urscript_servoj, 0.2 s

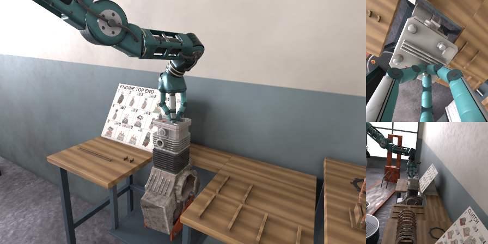R joints -11 51 37 37 -98 68, 603 169 243, 9 2 -100, 54 -84 4, 6, tips 0 -12 152, 6 4 152, -12 7 152. Torso joints 831. Base. Camera 269 -526 485, 45 84 -32, 89 -46 4
servoj([-0.1939, 0.8965, 0.6422, 0.6438, -1.7102, 1.1937])
rq_move(245)
set_thumb([0.000, -0.012, 0.152])
set_index([0.006, 0.004, 0.152])
set_middle([-0.012, 0.007, 0.152])
set_torso([0.831])
set_base([0.000, 0.000, 0.0000])

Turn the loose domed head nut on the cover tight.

servoj([-0.1877, 0.7764, 0.8758, 0.6855, -1.5536, 1.6845])
rq_move(255)
set_thumb([0.000, -0.004, 0.149])
set_index([-0.004, -0.002, 0.146])
set_middle([-0.001, 0.000, 0.146])
